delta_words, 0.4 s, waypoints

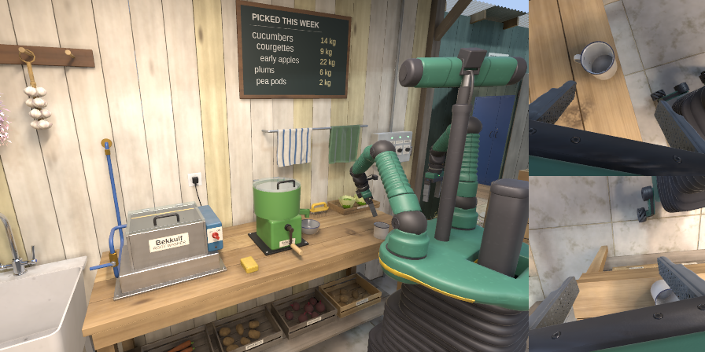R 914 493 1396, 0 100 0, -84 0 -54, 110. L 594 557 1414, 44 88 20, -4 24 -97, 110. Base. Camera 1643, 0 25 97, 100 2 0

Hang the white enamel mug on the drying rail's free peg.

R right 0 L right 61 down 43 away 39 tipnear 4 ccw 23 tipright 10
